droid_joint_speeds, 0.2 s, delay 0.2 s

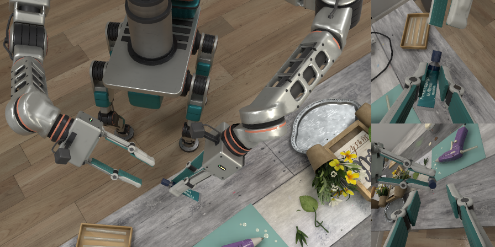R joints 74 -8 -29 57 -134 85 151, 733 160 184, 12 88 -46, 68 -41 -61, 46. L joints -65 132 71 78 146 -61 -60, 739 249 155, 28 -59 -76, -95 -5 -31, 20. Torso joints 188. Camera 1121 341 1042, -52 -10 -85, -18 98 -1

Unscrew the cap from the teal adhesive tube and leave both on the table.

[0.01, -0.01, 0.00, -0.03, 0.01, -0.01, -0.01, 0.68, -0.01, 0.01, 0.00, -0.02, 0.01, -0.01, -0.01, 0.90, 0.000]
